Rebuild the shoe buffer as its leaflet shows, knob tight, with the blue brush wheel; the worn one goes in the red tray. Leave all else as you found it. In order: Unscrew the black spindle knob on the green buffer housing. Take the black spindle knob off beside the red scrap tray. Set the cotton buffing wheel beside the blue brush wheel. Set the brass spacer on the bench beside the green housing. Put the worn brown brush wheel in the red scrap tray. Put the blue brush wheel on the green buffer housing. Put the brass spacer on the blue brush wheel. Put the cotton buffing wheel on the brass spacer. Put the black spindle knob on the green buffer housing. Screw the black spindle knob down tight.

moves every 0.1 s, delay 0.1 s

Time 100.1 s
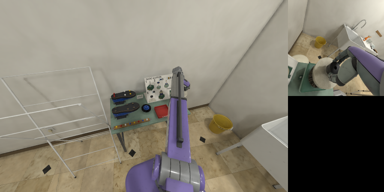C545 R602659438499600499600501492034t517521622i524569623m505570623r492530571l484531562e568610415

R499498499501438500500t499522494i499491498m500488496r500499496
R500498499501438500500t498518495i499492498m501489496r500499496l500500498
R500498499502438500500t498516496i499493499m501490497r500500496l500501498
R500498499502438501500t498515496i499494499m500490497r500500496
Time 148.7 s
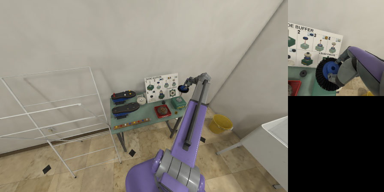C545 R602652439466594503511500599015t517519622i516567623m507533570r492529564l483531556e607608387

Rt502529490i503470490
Rt503528491i502471490
R500500499t504526492i502473491
R500506499i500473491
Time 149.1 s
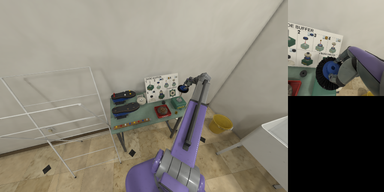C545 R602652439466594503511500599015t515520622i520567623m507533570r492529564l483531556e607608387

R500514499t505528491i497472490
R499522500t507532489i499468488
R500526500t506533488i499467487
R499528500t507534487i498465486
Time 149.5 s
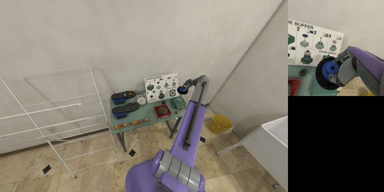C545 R602658439466594503511501599015t515520622i520566623m507533570r492529564l483531556e607612387

R500528499i503467487
R500528499t504533488i504468488
R500528499t502531489i505469489
R499528499
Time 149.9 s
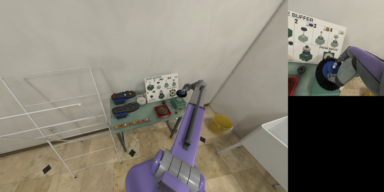C545 R602670439465594503511500599015t520520622i516567623m507533570r492529564l483531556e607622387

R499527499t501530490i504470490
R499524500t502529490
R499520500i503471490
R500514499t502527491i505472491
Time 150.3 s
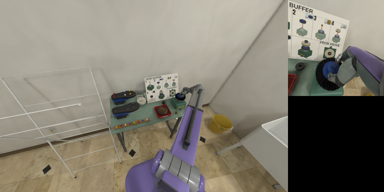C545 R602680439465594503511500599015t519520622i515567623m507533570r492529564l483531556e607632387

R500510499t501527492i505473492
R500506499
Rt502527491i500472490
hold
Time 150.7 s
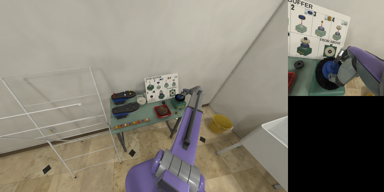C545 R602684439466594503511500599015t517520621i522567623m507533570r492529564l483531556e607636388

Rt503528491i500470490
Rt503532488i505467488
R499500500t501517496i501483496r500500499
Rt499500500i499500500r500500501l500500501
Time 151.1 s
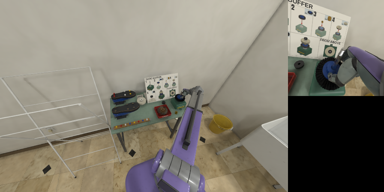C545 R602684439466594503511500599015t518520621i517567623m507533570r492529564l483531556e607636388

R499499500t499499500i499500500r499500500l499500500
Ri500501500r500500499l500500499
R500493499t500499500r500500499l501500500
R500483499i500501500l501500500
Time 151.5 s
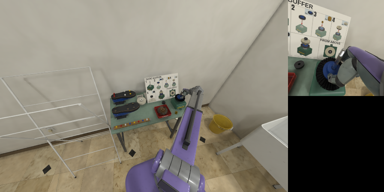C545 R602684439466594503511500599018t518518622i515569623m507533570r492529564l482531556e607636388

R500469499t500496500i500505500m500500501r500500501l500500501
R500456500t499494500i500511500m500502505r499501505l500500506
R500450500t498492500i500513500m500501510r499500506l501499507
R499450499t498496500m500500509l500501507
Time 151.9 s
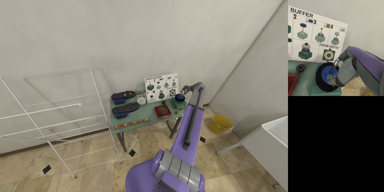C545 R602674439466594504511500599025t518514622i515575623m507533572r492529565l482531558e607627387

R498457496500500499500t498499500m499501509r500500506l500501504
R496465491500500497500m499502507r500500505l500501503
R492477482500500495500m500501503r500500504l500501502
R488488471499500492500m500501503r499502504l500501506
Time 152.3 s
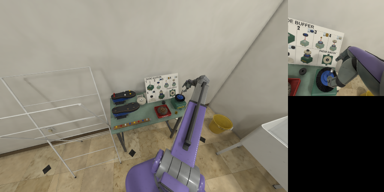C545 R601656437468595504511500599034t515511622i515584623m506535584r492529574l482531565e605612386

R486495465499500490500m500501502
R486498465499500490500
R489499474499500492500
hold
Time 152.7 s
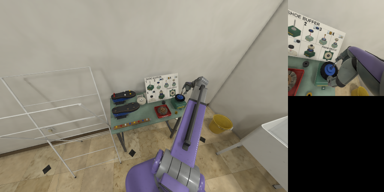C545 R597654424480598503512499599034t515511622i515584623m506536586r491531578l482532570e596608374

hold
R500500500
hold
hold
Rt500498501i501503500m500502504
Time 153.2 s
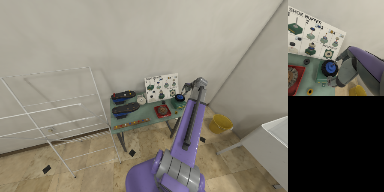C545 R596654422483598502512500599034t515511622i515584623m506536586r491531578l482532570e593608371

Rt500492502i502510499m499513519
Rt500485501i505515497m498539534
Rt500483499i504516496m499560530
Rt500487498m501548516
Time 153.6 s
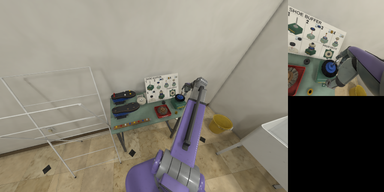C545 R596654422483598502512500599063t515500623i519596621m505560615r491531578l482532570e593608371

Rt500493499i504505498m501529502
Rm501514500
Rm501508500
Rt500503500i501499501m501497500
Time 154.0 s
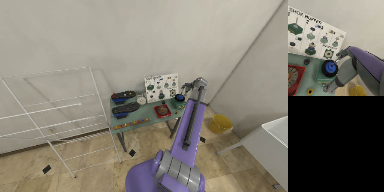C545 R596654422483598502512500599093t515490622i523603619m506603623r491531578l482532570e593608371

R499504498500503499500t500506500i500496502m500490500
R498510495499508498500t500509500i500492503m500489500
R497518492499513498500t500510500i500491503m500490500
R496523490499517497500t500511500i500490502m500490500
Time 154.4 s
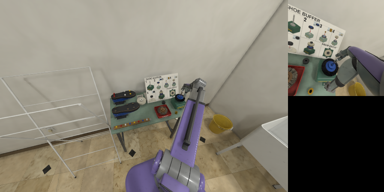C545 R596657421484599503518500598083t515498622i524598621m506594623r491531578l482532570e591609370

R495527488499519496500t500511500i500490502m500489500
R495528488499520496500t500510500i500489501m500490500
R495529488499521496500t500508500m500495500
R495529488498522496500t500507500i500497500m500497500
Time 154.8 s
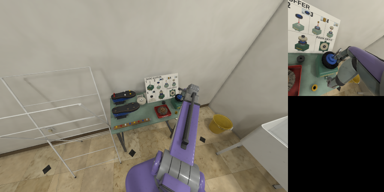C545 R594668417489599505543500590057t515510622i524585623m506581623r491531578l482532570e582617366

R495528488498522496500i500497500
R495529488498521496500t500499500i500497500
R495529488497521497500t500500499
R496529489497521497500i500501500m500498500
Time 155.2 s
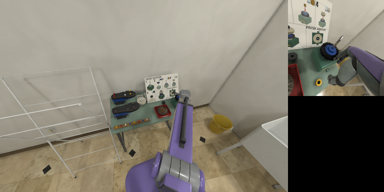C545 R593679413495600505567500575050t515515622i524580623m506579623r491531578l482532570e572627364

R496531489497521497500t501512498i500496500m500493498r501499497l501500499
R496535490497520497500t500501501i500499500m500500499r501500500l500501501
R496540492497516498500t500505500i500497500m500498499r500500499l501500500
R497543494498511499500t499495501i500501500m500504501r500500501l500501502
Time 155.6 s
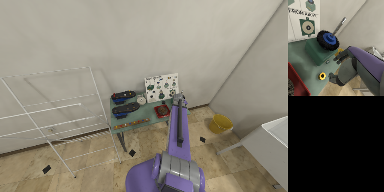C545 R592692408499600502584500554043t516520622i524578623m506576622r492531578l482532569e564636365

R499538496498506500500
R500527498
R500513500
R500505500
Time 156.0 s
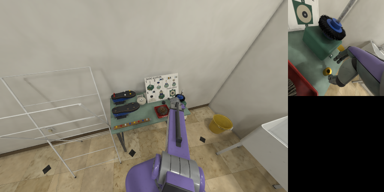C545 R591705407500600500588500547047t515517622i524579623m506579623r492531579l482533571e562648367

hold
hold
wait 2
R498510499t500503500i500501500m500498500
R497521499t500506500i500497500m500494500
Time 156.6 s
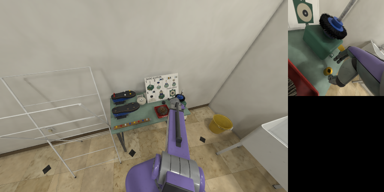C545 R591706407500600500588500547048t515516622i524579623m506579623r492531579l482533571e562649368

R498524500t500509500i500494500m500491500
R500519500t500511500i500491500m500490500
R500511500t500509500i500490500m500495500
Rt500498500m500495500
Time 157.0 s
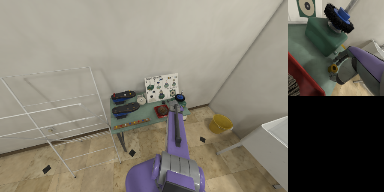C545 R590715407500600500588500547029t515526622i524572623m506569623r492531579l482533571e562656368

Rt500499500m500499500
Rt502515495i499491498m500491497r500500497l501499498
Rt504531487i498484495m499484493r500499496l501499496
Rt505536482i497481494m499481491r500499496l502499496
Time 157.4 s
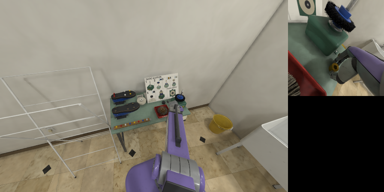C545 R590715407500600500588501547021t515529621i524565623m506565623r492531577l482532569e562657368

R500494499t504532484m499483492r500499496l502499496
R500488499t503530486i498483495r500499496l501499496
R500482500t502528487m500484493r500499496l501499496
R500479500t502524490i499485496m500486495r500499496l501499496
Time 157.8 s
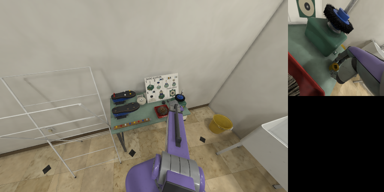C545 R590713407500600500588500547019t516531621i524565623m506565622r492530573l483531564e562655368

R500480500t501521492i498489497m500489496r500499496l501500496
R500483499t501517494i498491498m499490497r500499496
R500490499t501514495i498492498m500491497r500499496l500500498
Rt501512496i499493498m500492497r500499496l500500498
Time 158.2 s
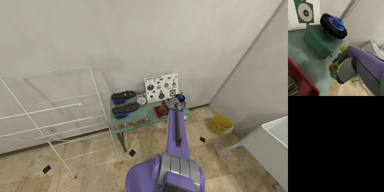C545 R590706407500600500588501547020t515530621i524565623m506565623r492529569l484530559e562649367

R500499500t501511497r500500496
Rt501512496l500501499
Rt502517494i498492498m499491496
Rt502520493i498491498m499490496r500501497
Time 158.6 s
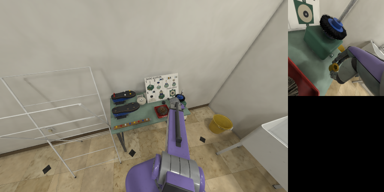C545 R590705407500600500588501547020t515529622i524564622m506565623r492528565l483531557e562649367

R500497500t503522492i498490498m500489496
R500488500t503523491i498489497m500489495
R500477500i498488497m500488495
R500462500t502520492i499489497
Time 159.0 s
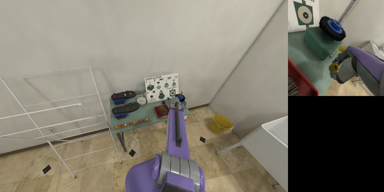C545 R590704407500600500588500547020t515530622i523565623m506565623r492529564l483531556e561647367

R501451501t502519493m500489496
R502443503i499490498m500490496
R502440505t502518493i498491498
R503439509t502517494
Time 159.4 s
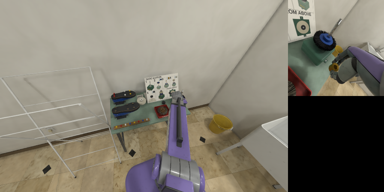C545 R591684408500600500588501547020t515530622i524564623m507565623r492529564l483531556e562633367

R504441512t502516495i498492498m499491497
R507443519t501515495m499492497
R509448526t501514495i499493498
R513460538
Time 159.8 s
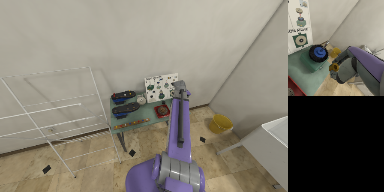C545 R593661414499600500588501547020t515530622i524564623m506564623r492529564l483531556e563615372

R516475546t501513496
R516486546t502516495i498492499
R514493540501499499500t502518493i498491498m500490496
R510502529
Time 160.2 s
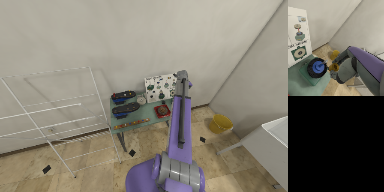C545 R598652429499600499588501547020t515530622i524565623m506565623r492529564l483531556e568605389

R507509519t501516495m500491497
R504513509t501515495i499492498m500492497
R501513503
R500512499t501515495
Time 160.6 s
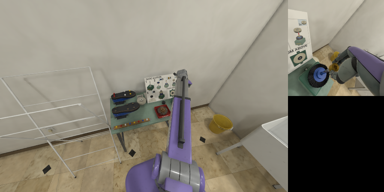C545 R601655438500600500588500548020t515530622i524564623m506565623r492529564l483531556e571607397

R500511499t501514495i499493498
R500507499
hold
Rt502517494i499492498m500491496
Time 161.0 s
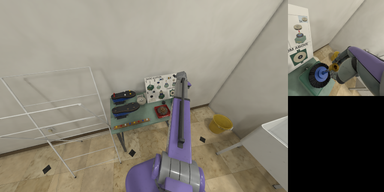C545 R601659438500600500588500548020t515529622i524564623m506565623r492529564l483531556e571611397

R500499499t502519493i498490498m499490496
Rt502520493m499489496
R500503499t502521493
R500510499t502520493
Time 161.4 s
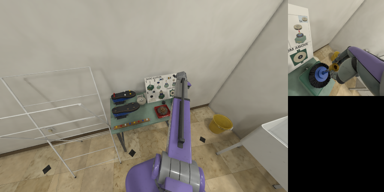C545 R601660438500600500588500548020t515530622i523564623m506564623r492529564l483531556e571611397

R500517499t502518494m500490496
R500523499t501515495i499491498m500492497
R500526499t501513496i499492498
R500527500t501512496i499493498m500493497
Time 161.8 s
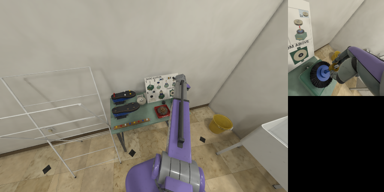C545 R601666438500600500588500548020t515530622i523565623m506564623r492529564l483531556e571616397

R500524500i499494498
R499520499t501511497i499494499
R499516499t501514495i499493498
R500512499t502518494i499491498m500491497
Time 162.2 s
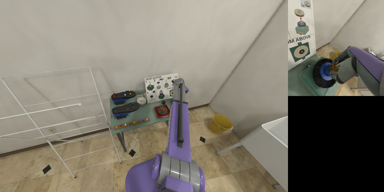C545 R601676438500600500588500548020t515529622i524565623m506565623r492529564l483531556e571625397

R500508500t501517494
hold
Ri498491498
hold
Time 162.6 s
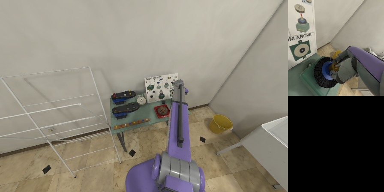C545 R601679438500600500588500548021t515529622i524565623m506565623r493529564l483531556e571628397

hold
Rt501508497i499496499m500495498r500500499
R500499499t501500500i501500500m500499500r500500501l499500500
Rt500499500m500501500r499500500l499500500
R500497499i500501500r500500499l501500500
R499488499t500499500m500501500r500500499l501500500
R500476499i499501500m500501500
R500463499t500495500i500505500m500505500r500500501l500500501
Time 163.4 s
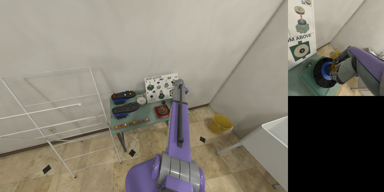C545 R601676438500600500588500548024t515527622i524566623m506567623r492529564l483531556e571627397

R500456499t500492500i500509500m500509500r499501505l500500506
R499455500t500490500i500511500m500511500r499501506l500499508
R497460500t500489500i500512500m500511500l500500506
R488471501500498500500t500491500i500509500m500509500r500500506l500500506
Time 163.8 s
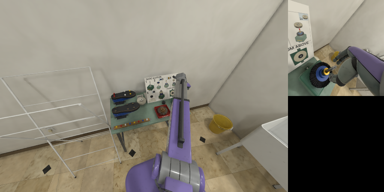C545 R601662438500600500588500548039t515520622i524575623m506575623r492530569l483531561e571614397

R477482502500496500500r500500505l500502507
R464493503500493500500t500497500r500500505
R455498504500491500500r500501503
R447501504500490500500l500501502
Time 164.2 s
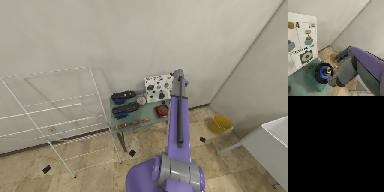C545 R593654439500600500585500552057t515512622i524583623m506584623r492530576l482532568e565607397

R443501505500490501500l500501502
R441502505500489501500
R440502505500489501500r499501500l500500501
R440502505500489500500
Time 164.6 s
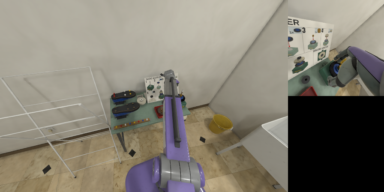C545 R568655441500600500576500565057t515511622i524583623m506584623r492531578l482533570e549607395

R440501506500489500500
R440501506500489501500
R440501506500489501500
R441502505500489501500
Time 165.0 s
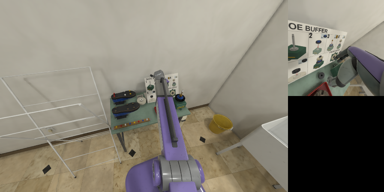C545 R548656443501600500567499574057t515511622i524583623m506584623r491532578l481532570e532608395

R441503505500488501500
R441506505500488501500
R442511505500489501500
R444519505500490501500
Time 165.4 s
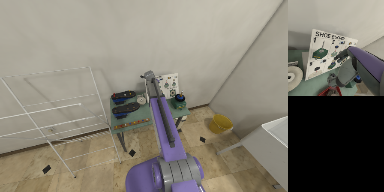C545 R522658446500600500553500584057t515511622i524583623m506584623r491532578l481532570e516609395

R449526505500491501500
R456535504500492500500
R463542503500493500500
R472550502500494501500
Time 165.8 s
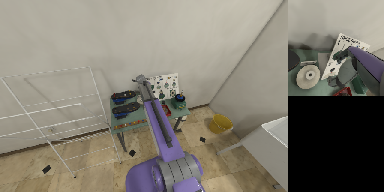C545 R502670448501600500543500590057t515511622i524583623m506584623r491532578l481532570e501618397

R481554501501496501500
R490552500501498501500
R496547500
R499535500
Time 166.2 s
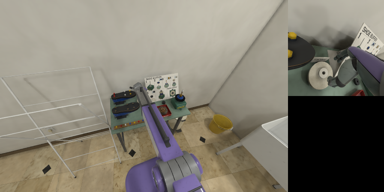C545 R495690448500600500539500592057t515511622i524583623m506584623r491532578l481532570e495635397

R500525499
R501512499
R501504499
hold
